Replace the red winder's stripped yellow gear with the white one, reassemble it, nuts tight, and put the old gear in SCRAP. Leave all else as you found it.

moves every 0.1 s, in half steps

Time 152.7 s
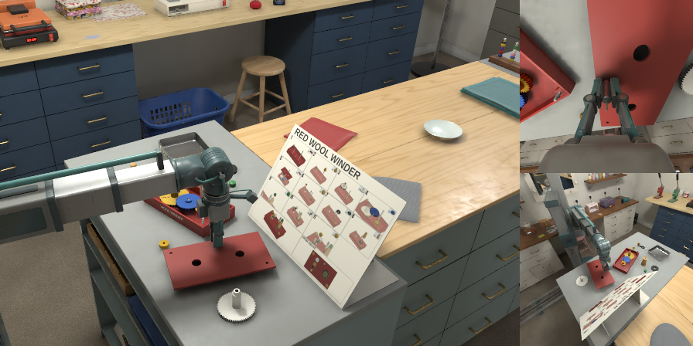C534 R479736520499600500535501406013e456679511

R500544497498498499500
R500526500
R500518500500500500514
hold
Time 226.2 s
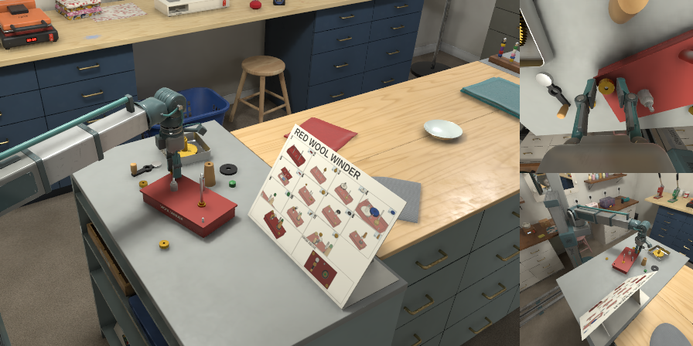C534 R441731594500600500557500418034e425676575

R500500500500346500500
R500500500498346499500
R500500500498346499500
R500500500500346500500
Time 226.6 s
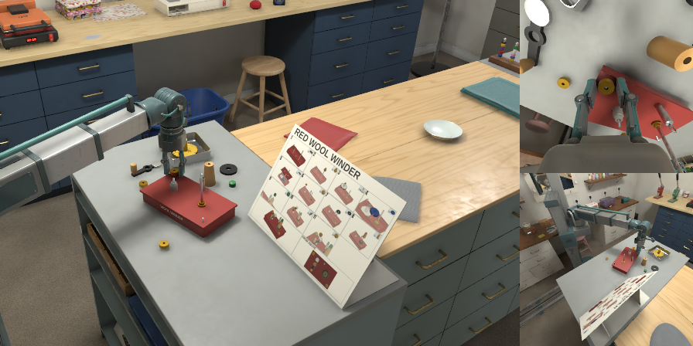C534 R441731594500600500600500493034e425676576

R500500500500346500500
R500500500500348500500
R500500500500348500500
R500500500500346500500
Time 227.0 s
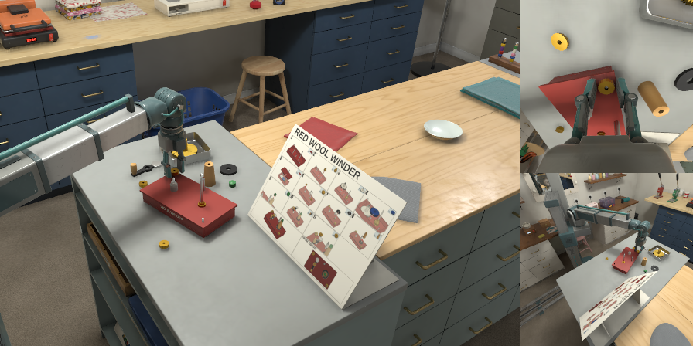C534 R441731594500600500568500573034e425676576

R500500500500346500500
R500500500500346500500
R500500500500356500481
R500500500500396500500
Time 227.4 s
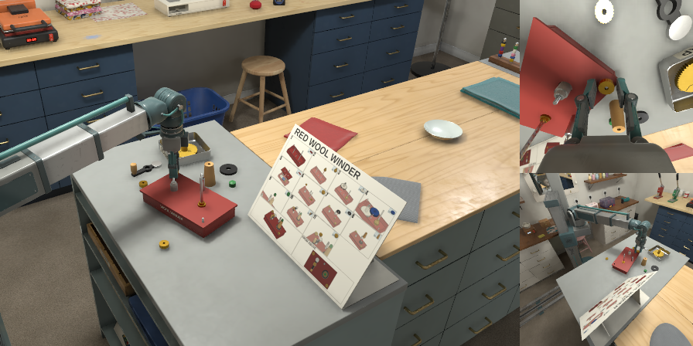C534 R441731594500600500487500599034e425676576

R500500500500452500500
R500500500500530500500
R500500500500592500500
R500500500500632500500
